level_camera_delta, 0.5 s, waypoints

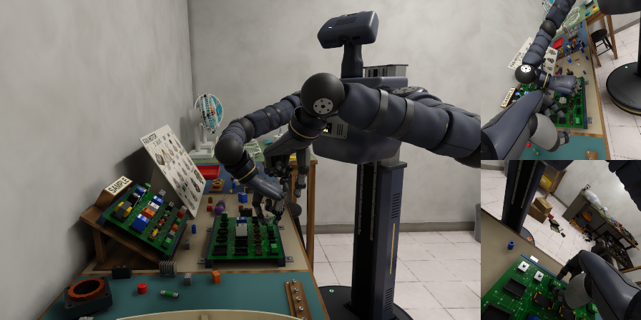R 69 346 814, -1 100 0, 100 1 -3, 8, tips 14 30 123, 16 61 125, 7 45 63, -10 43 56, -22 41 51. L 102 208 658, 0 100 0, 47 0 -88, 15, tips 14 -26 124, 15 -68 126, 6 -43 74, -10 -40 66, -21 -39 59. Base. Camera 401, -1 21 98, 100 3 0

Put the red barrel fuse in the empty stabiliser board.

R495491581500501499522t501486501i499517500m500499506r500499505l500498505 L500500500500500500501t500500500i500501500m500500500r500499499l500500500 B500500500
